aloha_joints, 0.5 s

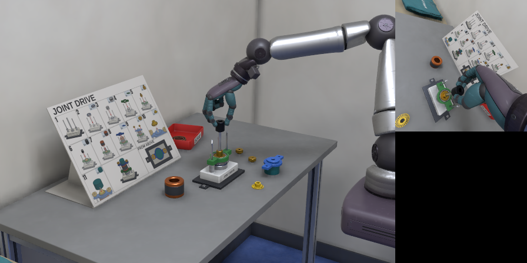R joints 58 37 83 96 -33 44 -6, 556 76 183, 0 0 -100, 82 57 0, 20, tips 15 27 124, 24 61 125, 7 63 125, -10 42 56, -22 42 51. Torso joints 601. Base. Camera -253 1469 749, 50 -79 -35, -84 -54 0
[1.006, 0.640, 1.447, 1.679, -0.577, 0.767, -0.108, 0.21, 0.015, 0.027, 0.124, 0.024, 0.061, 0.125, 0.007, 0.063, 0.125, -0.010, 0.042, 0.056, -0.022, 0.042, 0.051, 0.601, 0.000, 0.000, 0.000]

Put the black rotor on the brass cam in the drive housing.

[0.956, 0.671, 1.340, 1.765, -0.633, 0.631, -0.080, 0.05, 0.015, 0.037, 0.122, 0.023, 0.056, 0.124, 0.006, 0.057, 0.123, -0.010, 0.042, 0.056, -0.021, 0.042, 0.051, 0.601, 0.000, 0.000, 0.000]
